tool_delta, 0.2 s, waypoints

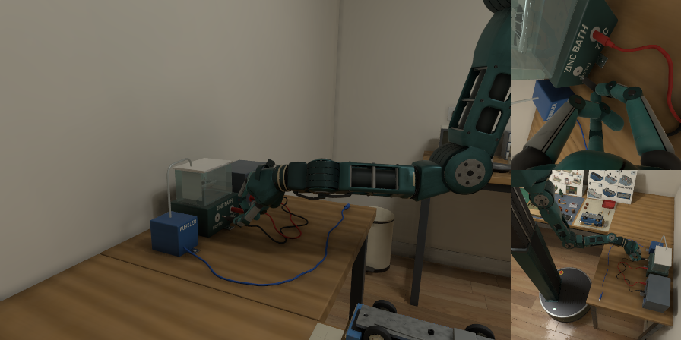R -42 303 787, -58 75 32, 66 66 -36, 15, tips 0 29 104, 7 4 149, -8 5 149. Base. Camera 354, 0 23 97, 100 1 0

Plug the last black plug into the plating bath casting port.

R499497502483502502485t500500501i493497496m507496496 B501500500
